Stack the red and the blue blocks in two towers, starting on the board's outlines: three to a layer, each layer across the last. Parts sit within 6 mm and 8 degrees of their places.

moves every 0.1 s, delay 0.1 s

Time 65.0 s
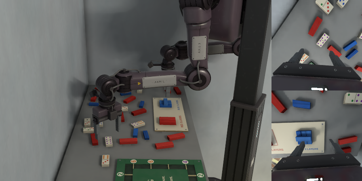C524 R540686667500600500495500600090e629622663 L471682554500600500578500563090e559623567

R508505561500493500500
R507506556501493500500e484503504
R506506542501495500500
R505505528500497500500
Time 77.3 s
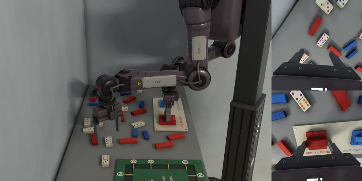C524 R536691609500600500503500600074e608624662 L471682554500600500578500563090e560623567

R501502500500501501516
hold
R501500501500500500500
hold
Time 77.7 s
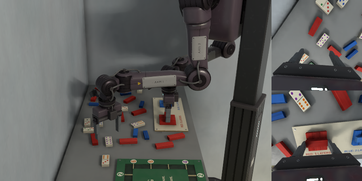C524 R536692609500600500504500600085e608624662 L471682554500600500578500563090e559623567

hold
hold
hold
R501496500
R502492501
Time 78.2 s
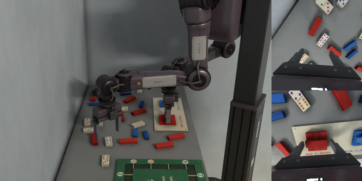C524 R536692609500600500503500600090e608624662 L471682554500600500578500563090e559623567

R503486506500501500500
R503481513500503500500
R506483526500506500500
R509488540500509500500
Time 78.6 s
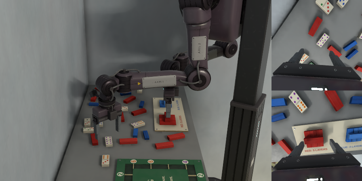C524 R537685613500600500507500600090e611624663 L471682554500600500578500563090e559623567

R511491549500511500500
R511493554500512500500
R511494555500513500500
R511495555500513500500
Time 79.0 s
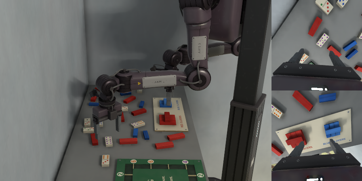C524 R542681638500600499527501596090e628622667 L471682555500600500578500563090e559623567

R511498556501513500500
R512500556501513500500
R512501556501513500500
R511502555501513500500
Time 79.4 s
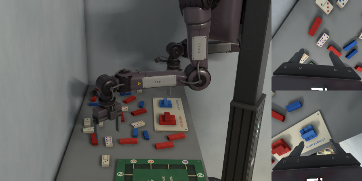C524 R547681660500600500543500590090e636620663 L471682554500600500578500563090e559623567

R510502555500513500500
R510501553500512500500
R510501546501511500500
R508501537501509500500
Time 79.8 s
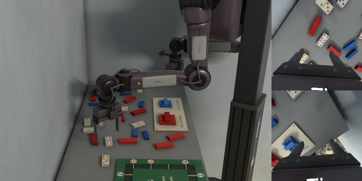C524 R552682684500600500560500580090e637619653 L471682554500600500578500563090e559623567

R504501523500505500500
R502500511500502500500
R501499504501501500500
hold
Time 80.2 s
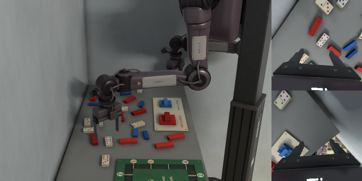C524 R554682693500600500565500576090e633620650 L471682555500600500578500563090e559623567

hold
R501500500
B500500501
B501501508
B502503520
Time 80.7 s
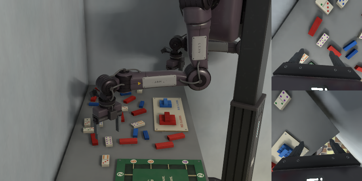C524 R554682693500600500565500576090e633620651 L471682554500600500578500563090e559623567

B502505535
B503506548
B504507558
B505508565
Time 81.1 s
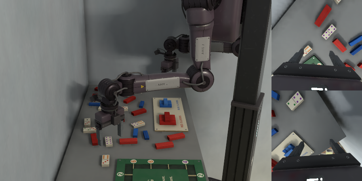C524 R543682687500600500557500582090e627620653 L475682541500600500571500570090e562623562

B505509569
B505509570
B504509569
B504508564
